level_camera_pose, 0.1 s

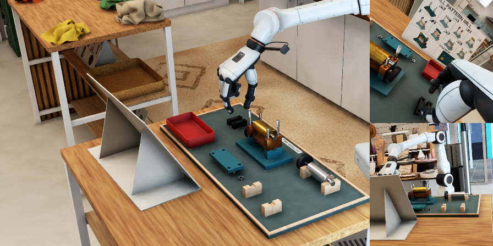R 108 903 1830, -1 100 0, -91 -1 -42, 21, tips 21 37 176, 22 96 177, 9 62 102, -14 58 91, -30 56 82. Camera 994, -4 46 89, 100 8 0
R527726708499600500409499458021t500500500i500500500m500500500r500500500l500500500

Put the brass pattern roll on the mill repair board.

R528714704498600503409500458025t500496500i499503500m500500502r500500502l500500503
